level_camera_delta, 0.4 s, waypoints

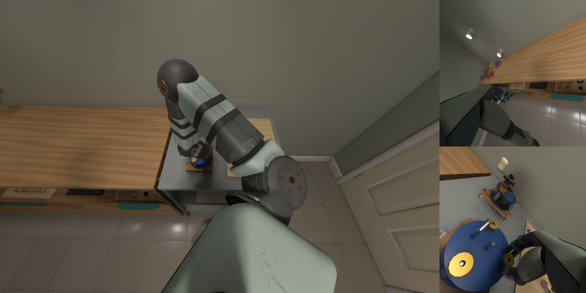R -66 643 406, 0 100 0, 21 0 98, 24, tips 8 22 104, 20 58 105, 5 57 105, -8 35 52. L -534 312 -28, 0 100 0, 81 0 -59, 81, tips 13 10 103, 18 -89 104, 3 -89 105, -11 -90 102. Base. Head -54 55. Camera 734, 0 82 57, 100 0 0

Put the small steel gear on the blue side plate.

R499500500500500500511t505494501i500504500m500505500r500499503 L499500499 B500500500
